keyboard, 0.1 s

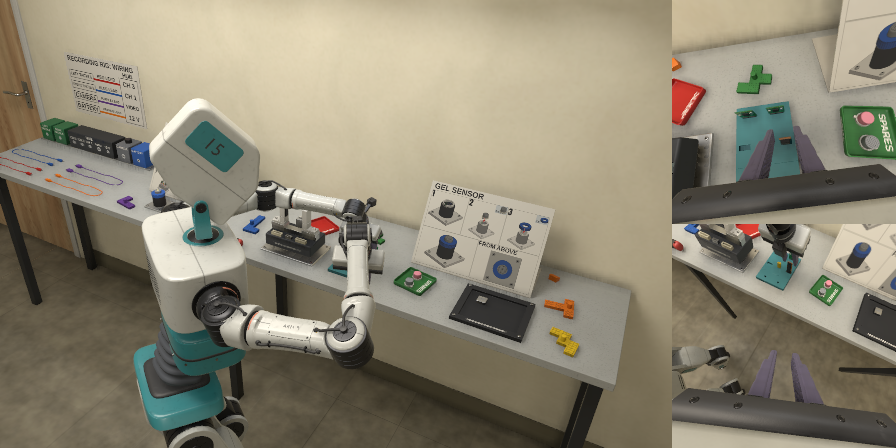R 85 968 1290, 8 90 43, 99 0 -17, 27. L 136 1111 1680, 24 87 44, 88 0 -48, 35. Base. Camera 1178, 1 51 86, 100 -2 0

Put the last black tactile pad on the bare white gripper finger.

L> x35
